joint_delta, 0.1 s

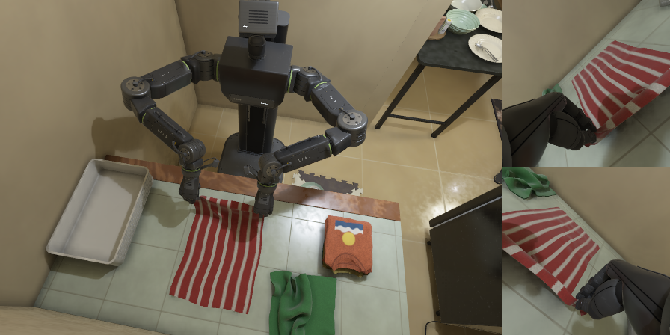R joints 106 37 -106 102 68 -67 70, 580 -121 954, -3 0 -100, 100 0 -3, 0, tips 13 33 104, 18 41 105, 5 42 105, -10 38 102, -23 40 92. L joints 109 35 -109 100 70 -65 72, 584 112 953, -3 0 -100, -100 0 3, 0, tips 12 -33 105, 18 -42 105, 3 -41 105, -11 -38 102, -23 -40 92. Torso joints 642. Base. Camera 912 125 1909, -46 -7 -89, -19 98 2

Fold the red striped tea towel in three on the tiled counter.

R499499500498500501499500t505534479i497480489m499490494r500500500 L499499500498500501499500t506462477i497520489m502511494r500500500l500500500 B502500500
